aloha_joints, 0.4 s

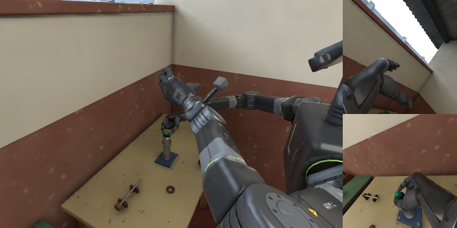R joints 68 48 -72 92 82 -27 58, 588 -108 176, 3 82 -57, 100 -4 0, 12, tips 15 29 124, 16 67 125, 7 45 63, -10 43 56, -22 42 51. L joints 132 52 -116 126 -15 -34 -162, 467 33 519, 25 -97 -2, -90 -23 -38, 96, tips 15 12 123, 21 -106 124, 4 -106 125, -13 -107 122, -28 -104 102. Torso joints 294. Base. Camera 246 612 724, 35 -80 -49, -91 -41 2
[2.306, 0.900, -2.029, 2.201, -0.263, -0.587, -2.824, 1.00, 0.015, 0.012, 0.123, 0.021, -0.106, 0.124, 0.004, -0.106, 0.125, -0.013, -0.107, 0.122, -0.028, -0.104, 0.102, 1.185, 0.844, -1.256, 1.602, 1.439, -0.478, 1.006, 0.13, 0.015, 0.029, 0.124, 0.016, 0.067, 0.125, 0.007, 0.045, 0.063, -0.010, 0.043, 0.056, -0.022, 0.042, 0.051, 0.294, 0.000, 0.000, 0.000]

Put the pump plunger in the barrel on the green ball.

[2.306, 0.900, -2.029, 2.201, -0.263, -0.587, -2.824, 1.00, 0.015, 0.012, 0.123, 0.021, -0.106, 0.124, 0.004, -0.106, 0.125, -0.013, -0.107, 0.122, -0.028, -0.104, 0.102, 1.198, 0.864, -1.243, 1.612, 1.472, -0.499, 0.986, 0.30, 0.015, 0.015, 0.124, 0.016, 0.078, 0.125, 0.007, 0.043, 0.070, -0.010, 0.042, 0.059, -0.022, 0.041, 0.054, 0.294, 0.000, 0.000, 0.000]
